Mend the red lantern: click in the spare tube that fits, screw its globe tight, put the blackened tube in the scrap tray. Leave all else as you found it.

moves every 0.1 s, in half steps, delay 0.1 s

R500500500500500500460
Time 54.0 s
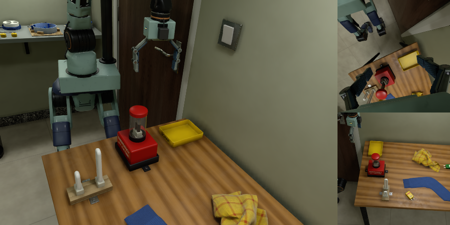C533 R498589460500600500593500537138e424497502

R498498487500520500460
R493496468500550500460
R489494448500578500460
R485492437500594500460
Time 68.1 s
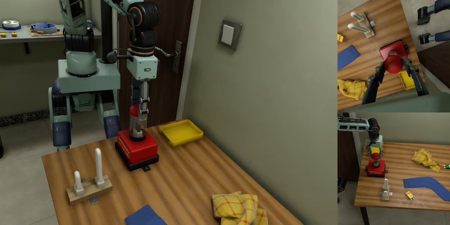C533 R489603410500600499449501586056e422511463

R500500500502394501500
R500500500502390501500e478520473
R500500500502390501500
R500500500502396501500
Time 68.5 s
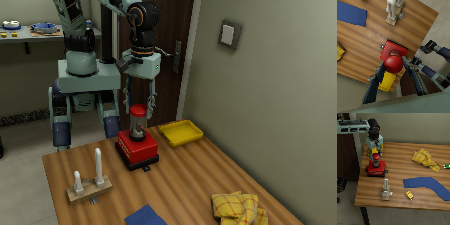C533 R489603409501600499402501522056e417514458

R500500500502406501500
R501500498502428501500
R501500498502458501500
hold
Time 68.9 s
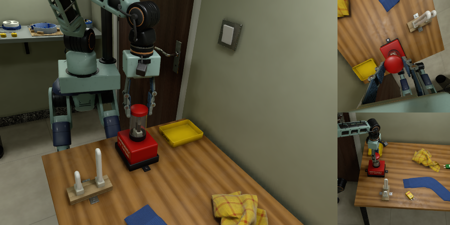C533 R489603410501600500408501461056e414518454

R501500498499498502500
hold
hold
R500500500499502502510
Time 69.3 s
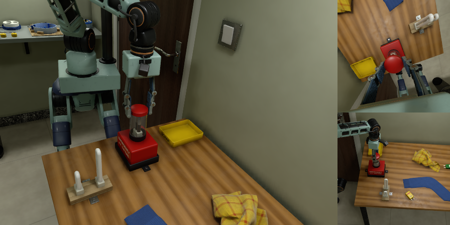C533 R489603410500600500409501458056e414518453

hold
R500500500
R500500500500500500500
R500500500500514500500
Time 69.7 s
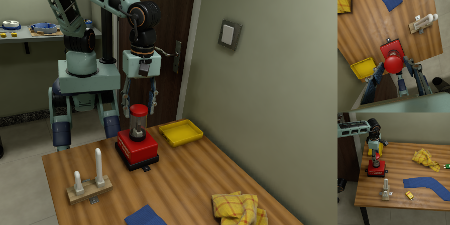C533 R489603409500600500409500458066e414518453

R502500501500542500500
R502500501500568500500
R500500500500590500500
R500500500500600500500
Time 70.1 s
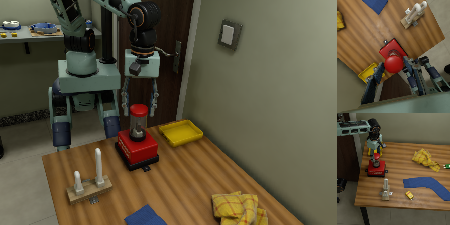C533 R489603409500600500400500495066e415516455

R500500500500600500500e516488519
R498500499500602500500
R498500499500602500500
R500500500499604502500
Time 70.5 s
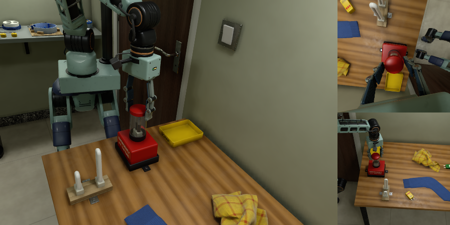C533 R489603409501600500424500565066e419513460

R502500501499604502500
R502500501500600500500
R500500500500600500500
R500500500500602500500
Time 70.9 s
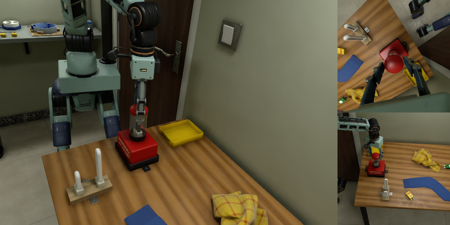C533 R489603409500600500491500600066e424511465

R500500500500602500500
R500498500500602500500e511494509
R500500500500604500500
R498500499499602502500
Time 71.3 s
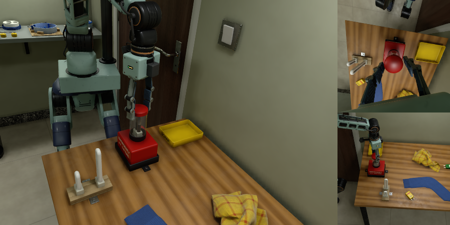C533 R489603409500600500563500577066e427509468

R500500500499602502500
R500500500500602500500
R500500500500602500500
R500500500500600500500
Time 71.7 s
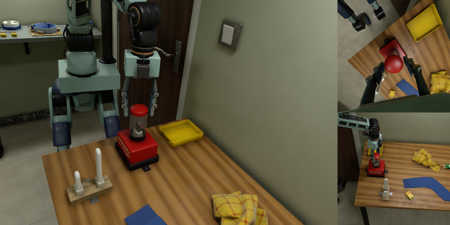C533 R489603409500600500599500511066e431508470

R500500500500602500500
R499500502500594500500
R500500500499580502500
R500500500499556502500
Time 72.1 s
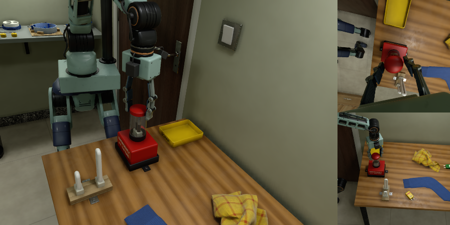C533 R489603409500600500582500442066e434508473

R500500500500524500500
hold
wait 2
R500500500500500500460
R500500500500500500460
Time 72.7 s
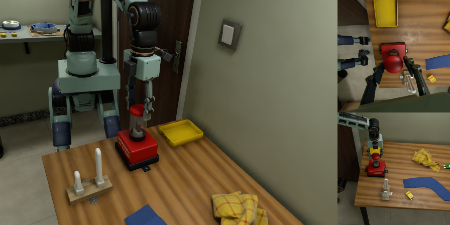C533 R489603409500600500570500429066e435508474

R500500500500500500460
R500500500500500500460
R500500500500500500490
R500500500500500500490
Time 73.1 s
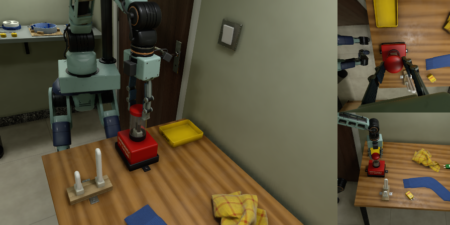C533 R489603409500600500570500429056e435508474

R500500500500484500490
R500500500500458500500
R500500500500432500500
R500500500500412500500e482502487
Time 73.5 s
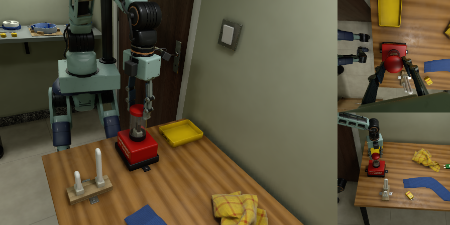C533 R489603409500600500580500440056e434508473

R500500500500402500500
R500500500501400498500
R500500500501398498500
R500500500501398498500
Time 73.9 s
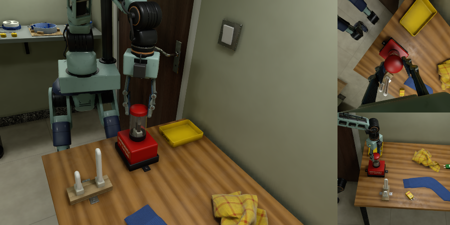C533 R489603409500600500600500506056e431508471

R500500500501398498500
R500500500503398500500
R500500500503398500500
R500498500503398500500
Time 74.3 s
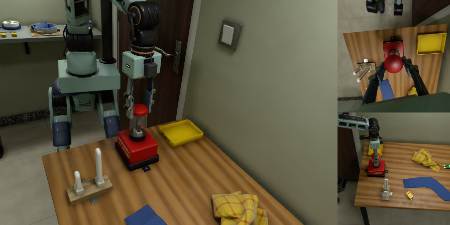C533 R489603409500600499567501574056e428509469

R498498499503400500500
R498498499503398500500e479510479
R498498499503400500500
R500498500502398501500
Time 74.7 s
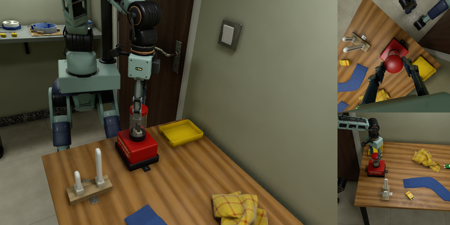C533 R489603410500600499497501600056e424510466

R501498498502398501500
R501498498502398501500
R501496498502396501500e480516475
R500496500502396501500
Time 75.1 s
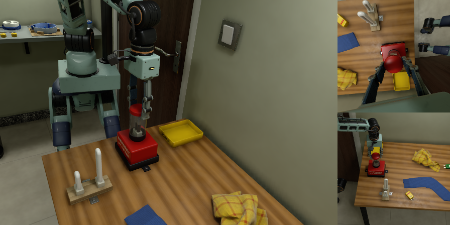C533 R489602409500600500428501570056e420512462

R500496500502400501500
R500496500500400500500
R500496500500406500500
R501496498499420502500
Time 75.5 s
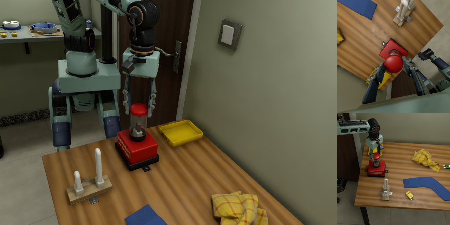C533 R489602409501600500400501499056e416515457

R501500498500446500500
R500500500500476500500
hold
hold
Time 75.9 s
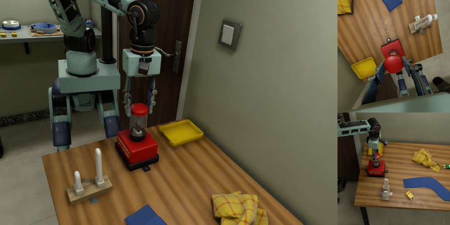C533 R489602409500600500409500458056e414517454

hold
R500480500
R500458500500504500500
R500436500500532500500
